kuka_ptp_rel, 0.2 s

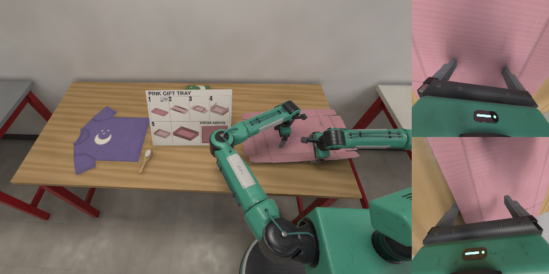R joints 91 24 -92 115 69 -88 -2, 532 -23 846, 35 1 -94, 94 5 35, 110. L joints 87 29 -90 89 87 -89 -28, 631 114 815, 0 0 -100, -100 -3 0, 109. Torso joints 491. Base. Camera -63 437 1777, 58 6 -81, 5 -100 -4

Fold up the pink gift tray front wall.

R: PTP_REL {A1 0.21, A2 0.06, A3 0.18, A4 -0.10, A5 0.07, A6 -0.04, A7 -0.24}
L: GRIP(110.0)
